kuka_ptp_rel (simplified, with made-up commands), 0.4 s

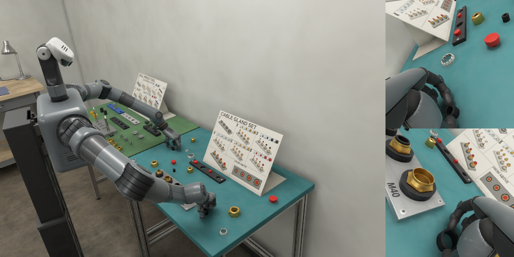R joints 36 76 -83 105 45 -11 23, 494 -274 7, 0 0 -100, 75 66 0, 18, tips 17 22 108, 26 69 109, 6 44 75, -13 41 67. L joints 53 65 -85 78 122 -24 -53, 583 317 6, 1 0 -100, -65 76 0, 7, tips 17 -29 107, 25 -62 109, 6 -44 75, -13 -40 67. Torso joints 803. Base. Camera 68 -1247 959, 34 82 -45, 90 -42 -9

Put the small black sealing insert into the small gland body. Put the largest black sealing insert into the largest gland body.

R: SET_thumb({thumb_x -0.1, thumb_y -1.1, thumb_z -1.0})
R: SET_index({index_x 0.6, index_y 0.0, index_z -0.9})
R: SET_middle({middle_x 0.0, middle_y -0.3, middle_z -2.8})
R: SET_ring({ring_x -0.1, ring_y -0.1, ring_z -2.6})
L: GRIP(7.8)
L: SET_thumb({thumb_x -0.1, thumb_y 1.7, thumb_z 0.2})
L: SET_index({index_x -0.4, index_y -0.2, index_z -0.3})
L: SET_middle({middle_x 0.0, middle_y 0.0, middle_z -2.6})
L: SET_ring({ring_x 0.0, ring_y -0.1, ring_z -3.2})
